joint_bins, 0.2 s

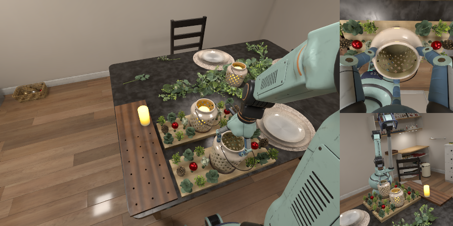R joints 28 2 130 6 40 87, 281 -157 198, -2 0 -100, -48 -88 1, 91, tips 0 -53 146, 47 27 146, -46 27 147. Torso joints 250. Base. Head -18 48. Camera 49 185 736, 63 -21 -74, -31 -95 0

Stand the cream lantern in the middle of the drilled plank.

128 134 130 129 120 127 136 128 128 128 128 128 128 128 128 128 128 128 128 128 128 128
